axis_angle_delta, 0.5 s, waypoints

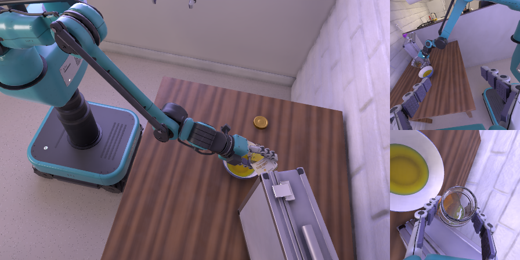R 888 -293 141, 82 15 -56, 55 11 83, 67. L 489 102 362, 3 -90 -43, -100 -1 -5, 116. Camera 697 -763 1005, -5 52 -85, 98 19 7

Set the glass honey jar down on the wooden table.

right position: -1.2 -0.8 0.5; rotation: 0.57 0.61 -0.55 21.9; gripper: 5.8
left position: 0.0 0.0 0.0; rotation: -0.18 -0.98 -0.04 0.1
